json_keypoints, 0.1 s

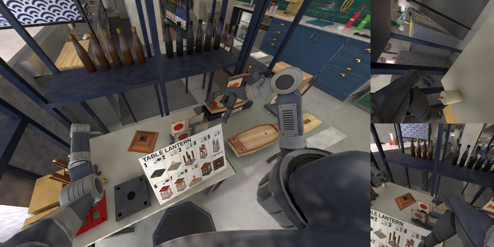R 423 -242 389, -9 49 -87, 99 17 0, 96, tips 15 -12 123, 24 105 124, 6 106 125, -10 40 67, -22 39 60. L 646 491 106, -14 56 -82, -97 -24 0, 62, tips 15 -9 125, 24 -85 126, 6 -85 125, -10 -40 66, -21 -39 60. Base. Head -15 51. Camera 107 -21 753, 61 -17 -78, -27 -96 0
{"right": {"points": [433.2, -301.5, 492.8, 365.4, -252.4, 389.2, 479.6, -232.4, 388.7], "thumb": [15.1, -12.3, 123.0], "index": [23.8, 105.4, 124.3], "middle": [6.2, 106.3, 125.3], "ring": [-9.7, 39.8, 66.6], "little": [-21.6, 39.3, 59.7]}, "left": {"points": [662.3, 424.5, 204.0, 606.1, 481.5, 105.8, 685.2, 501.4, 105.8], "thumb": [15.1, -8.5, 124.5], "index": [23.6, -85.5, 125.6], "middle": [5.8, -84.7, 125.4], "ring": [-9.7, -40.4, 66.1], "little": [-21.2, -39.4, 59.6]}, "base": [0.0, 0.0, 0.000], "head": [-0.270, 0.888]}

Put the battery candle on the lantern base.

{"right": {"points": [433.3, -301.3, 492.8, 365.4, -252.2, 389.2, 479.6, -232.2, 388.7], "thumb": [14.9, -12.0, 123.1], "middle": [5.4, 106.3, 125.3], "ring": [-9.8, 39.8, 66.4], "little": [-21.5, 39.4, 59.7]}, "left": {"points": [658.4, 432.0, 181.2, 606.4, 490.1, 83.0, 676.9, 507.8, 83.0], "thumb": [15.1, -13.5, 124.5], "index": [23.6, -81.5, 125.6], "middle": [6.8, -79.7, 125.4], "ring": [-9.8, -40.6, 66.0], "little": [-21.0, -39.4, 59.7]}}
